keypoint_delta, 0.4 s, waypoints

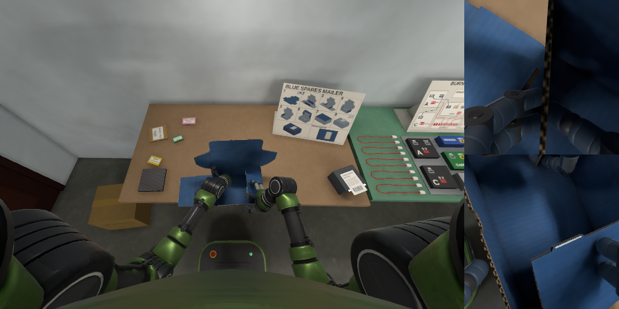R 82 852 272, -36 82 44, 26 -37 89, 96, tips 0 -56 146, 12 56 147, -12 58 147. L -77 930 364, -27 92 30, 85 8 51, 0, tips 0 10 145, 12 -5 147, -12 -4 143. Base. Head 0 60. Camera 1771, 0 87 50, 100 0 0

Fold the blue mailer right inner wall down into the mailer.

R502494535488476489480547418t500527498i500479499m500478500 L497511500502501499495499495t500489496i500509496m500505500 B500500500
